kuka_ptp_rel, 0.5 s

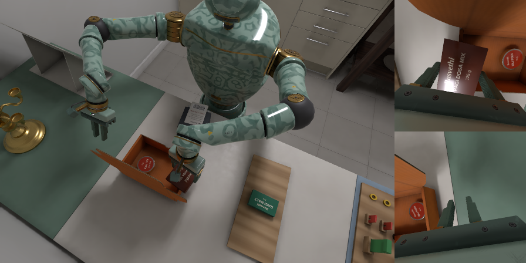R joints 119 50 -97 97 103 -84 71, 655 -268 128, 47 3 -88, 5 -100 -1, 26. L joints 129 17 -114 80 133 -86 75, 623 81 113, 16 -1 -99, -13 -99 -1, 84. Torso joints 181. Base. Camera 792 211 803, -42 -21 -88, -47 88 1

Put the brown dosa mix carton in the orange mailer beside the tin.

R: PTP_REL {A1 0.20, A2 -0.02, A3 0.04, A4 0.04, A5 0.16, A6 -0.19, A7 0.09}
L: PTP_REL {A1 -2.49, A2 -13.83, A3 -0.37, A4 -16.18, A5 4.48, A6 -2.62, A7 6.51}
L: GRIP(80.9)
SET_torso({t1 -1.1})
